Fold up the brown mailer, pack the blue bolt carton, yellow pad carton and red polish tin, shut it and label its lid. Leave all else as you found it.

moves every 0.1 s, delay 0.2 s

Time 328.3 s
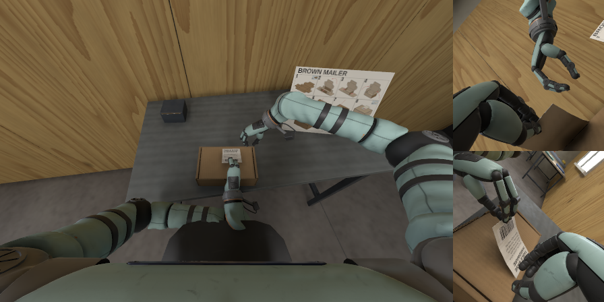C557 R518619338500600500400500503014t512526604i518552605m503553605e599569296 L504623318491550586501587450000t513465603i517458604m504457605e433615271 E500553

R470511498 L499508496
R474512498 L500501498
R484514499
R494515499
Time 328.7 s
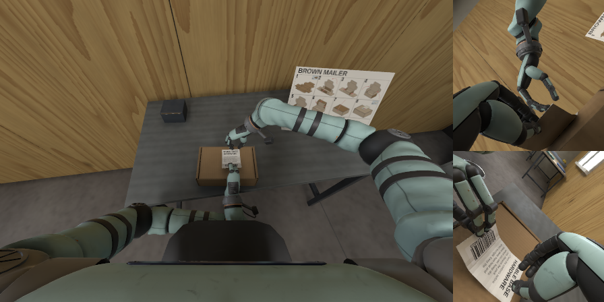C557 R505625338500600500400500503014t512526604i518552605m503553605e589573300 L504628316491550586501586450000t513465603i517458604m504457605e434616269 E500553

R499509499
R500502499
hold
hold
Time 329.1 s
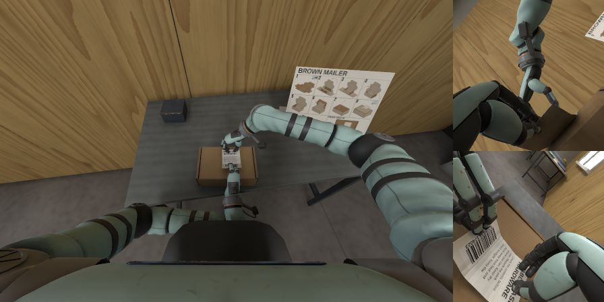C557 R504629338500600500400500503014t512526604i518552605m503553605e587576300 L504628316491550586501586449000t513465603i517458604m504457605e434616268 E500553

R500502499
R500506499
R499507499
R499507499
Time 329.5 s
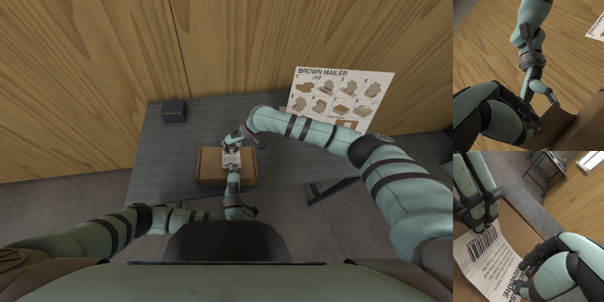C557 R504631338500600500400500503014t512526604i518552605m503553605e587577300 L504628316491550586501586449000t513465603i517458604m504457605e434616269 E500553

R500507499
R500507499
hold
R500506499t501504499i500498499m500499500
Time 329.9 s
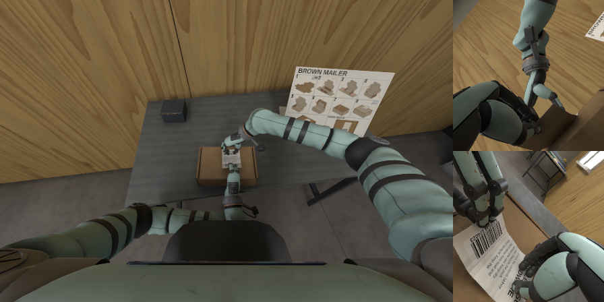C556 R503633338500600500400500503014t513526604i518552605m503552605e586579300 L504628317491550586500586450000t513465603i517458604m504457605e434616269 E500553

Rt501509498i500495499m500497500
Rt501514496i500492498m500496499
Rt502516496i500493498m500496499 Lt502483492i500513493m500506497
Rt501513496 Lt501494498i500505498m500502499
